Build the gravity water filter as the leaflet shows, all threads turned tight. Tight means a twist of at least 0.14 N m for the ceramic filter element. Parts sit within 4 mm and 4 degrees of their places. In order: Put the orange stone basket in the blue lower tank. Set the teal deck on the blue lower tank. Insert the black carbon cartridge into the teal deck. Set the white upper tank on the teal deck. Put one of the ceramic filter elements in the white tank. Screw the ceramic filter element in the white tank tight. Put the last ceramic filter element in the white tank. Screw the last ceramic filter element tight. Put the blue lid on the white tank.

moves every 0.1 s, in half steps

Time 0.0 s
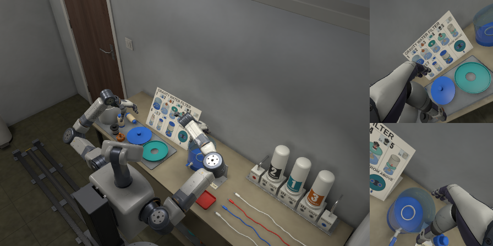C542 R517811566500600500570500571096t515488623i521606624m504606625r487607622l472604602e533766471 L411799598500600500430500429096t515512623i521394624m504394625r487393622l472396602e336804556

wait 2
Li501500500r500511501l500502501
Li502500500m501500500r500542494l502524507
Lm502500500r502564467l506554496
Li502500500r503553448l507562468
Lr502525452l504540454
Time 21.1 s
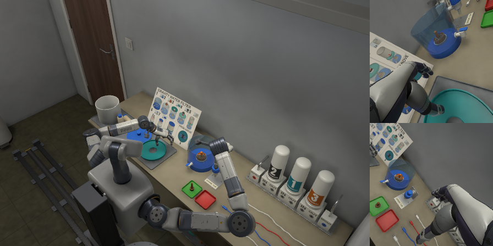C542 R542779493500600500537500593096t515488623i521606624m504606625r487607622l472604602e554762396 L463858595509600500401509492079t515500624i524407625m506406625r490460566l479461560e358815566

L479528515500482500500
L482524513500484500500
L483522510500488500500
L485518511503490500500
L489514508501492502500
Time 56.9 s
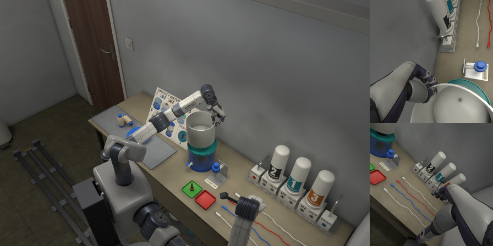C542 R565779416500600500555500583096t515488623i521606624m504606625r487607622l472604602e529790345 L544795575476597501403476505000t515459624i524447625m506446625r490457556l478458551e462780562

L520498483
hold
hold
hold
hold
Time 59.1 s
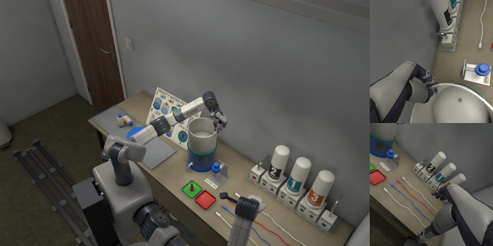C542 R565779416500600500555500583096t515488623i521606624m504606625r487607622l472604602e529790345 L546805573475597498403475500000t515459624i523447625m506446625r490457556l478458551e463787561

Lt501500500i501500500m500501500
Lt500502500i500498500m500498500
Lt500504500i500496500m500495500
Lt500507500i500492500m500492500r500501502l500501501
Lt500508500i500492500m500493500r501503503l501502505
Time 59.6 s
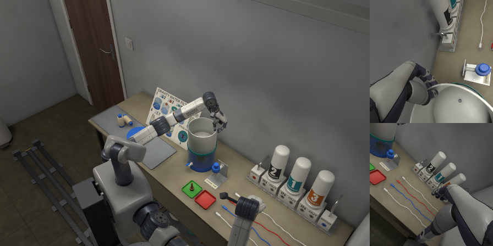C542 R565779416500600500555500583096t515488623i521606624m504606625r487607622l472604602e529790345 L546806573475597498403475500009t515465624i523441625m506440625r490458557l478458552e463787561

Lt500505500i500495500m500496500r500502506l500501503
Li500499500m500499500r500501504l501502505
L500492500r500500503l501501504
L500476500r500499504
L500456500
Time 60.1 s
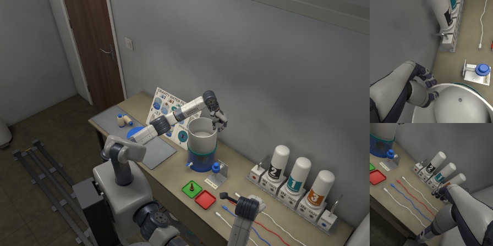C542 R565779416500600500555500583096t515488623i521606624m504606625r487607622l472604602e529790345 L546803574475597498403475500015t515469624i523438625m506438625r490459563l479461558e463786561

L499436498r500500502l500500502
L499424498r500500502
L500418500
L500428500r500500501
L502444499
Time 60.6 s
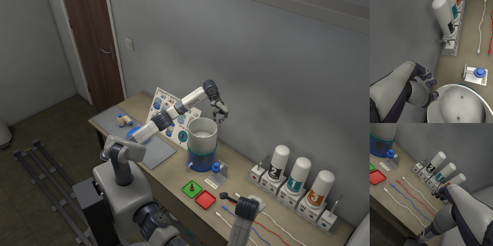C542 R565779416500600500555500583096t515488623i521606624m504606625r487607622l472604602e529790345 L546785573475597498403475500015t515469624i523438625m506438625r490459566l478461560e467772557

L500466500
hold
hold
hold
hold
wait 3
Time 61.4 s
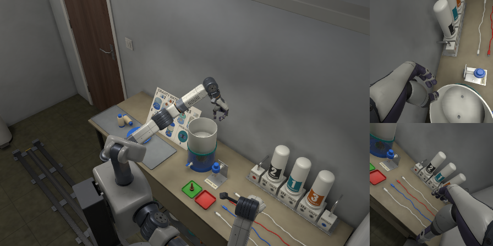C542 R565779416500600500555500583096t515488623i521606624m504606625r487607622l472604602e529790345 L546782573475597498403475500015t515469624i523438625m506438625r490459566l478461560e468768555

L501500502
hold
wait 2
Lt500501501i500498501m500501500
Lt500510502i500487503m499507496
Lt500525502i498471502m499518476
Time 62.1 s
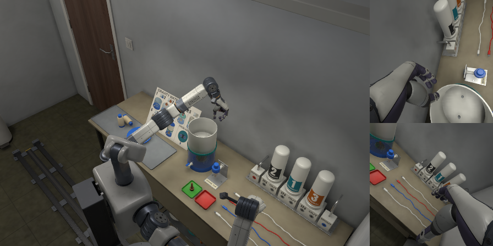C542 R565779416500600500555500583096t515488623i521606624m504606625r487607622l472604602e529790345 L546782574475597498403475500022t515474626i524431628m505442623r490459566l478461560e468768555

Lt500537499i495463499m500517461
Lt500534497i495469496m501510457
Lt500522496i494483495m501501474
Lm501500488
Li497497499m500500496
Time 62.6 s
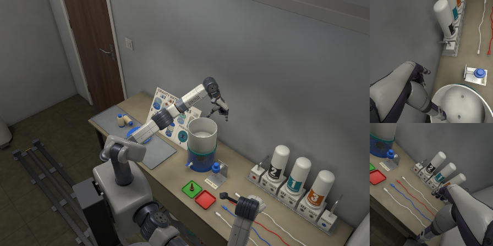C542 R565779416500600500555500583096t515488623i521606624m504606625r487607622l472604602e529790345 L546782574475597498403475500069t515512623i516398625m506456576r490459566l478461560e468768555

hold
B500500502
B500500512
B500500530
B500500548
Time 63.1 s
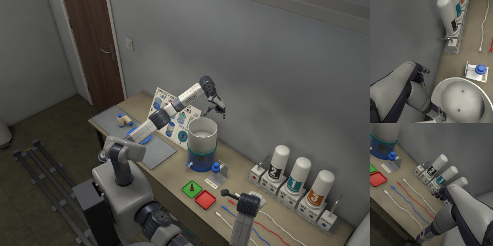C542 R567779423500600500550500586096t515488623i521606624m504606625r487607622l472604602e533790349 L539781579475597497403475495072t515512623i515394624m506456575r490459566l479461560e464768556

B500500557
B500500557
B500500546
B500500527
hold
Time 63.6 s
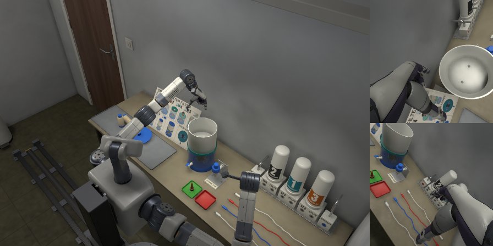C542 R567778447500600500536501593096t515488623i521606624m504606625r487607622l472604602e547790369 L516782597476597493405475480072t515512623i515394624m506456575r490459566l478461560e443768562

hold
hold
hold
hold
hold
